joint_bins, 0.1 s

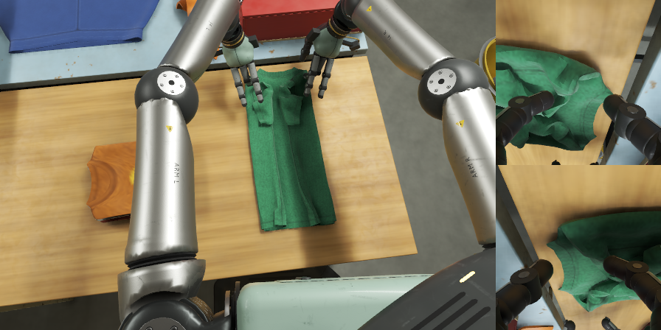R joints 90 -1 -138 30 -39 58 -35, 712 -57 56, -8 37 -92, -100 -7 6, 42, tips 0 -31 145, 23 103 129, 0 29 146, -23 102 129. L joints 88 8 -110 36 -69 29 -53, 695 105 60, -3 -27 -96, 100 7 -5, 41, tips 0 31 145, 23 -101 130, 0 -28 146, -23 -102 129. Torso joints 705. Base. Camera 155 143 913, 30 -2 -95, -4 -100 1

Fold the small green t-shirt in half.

125 126 125 123 131 130 130 86 128 128 128 128 128 128 128 128 128 128 128 128 126 126 126 124 130 130 127 84 128 128 128 128 128 128 128 128 128 128 128 128 128 128 128 128
